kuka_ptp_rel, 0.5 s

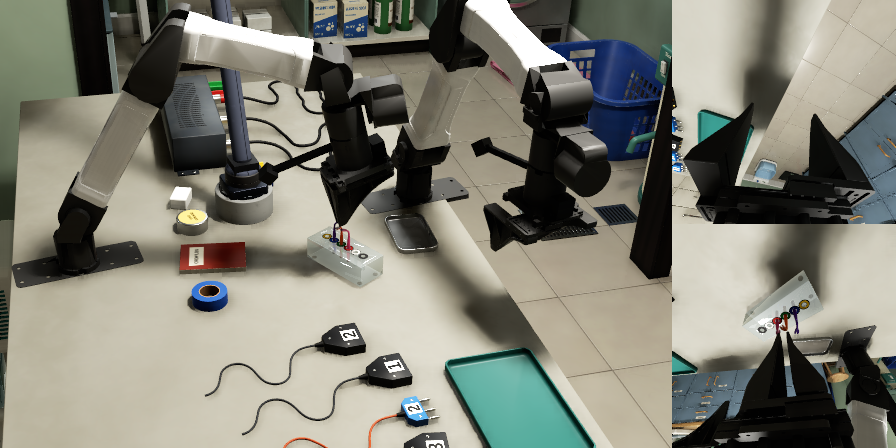R joints 67 30 73 64 84 -20, 220 86 91, 0 24 -97, -100 3 1, 8. L joints 0 24 77 78 89 4, 398 293 112, 0 -2 -100, -6 100 -2, 75. Camera 1411 -442 889, -78 34 -53, 39 92 2

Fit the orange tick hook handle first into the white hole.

R: PTP_REL {A1 0.32, A2 0.00, A3 0.49, A4 -0.69, A5 0.00, A6 0.00}
R: GRIP(8.5)
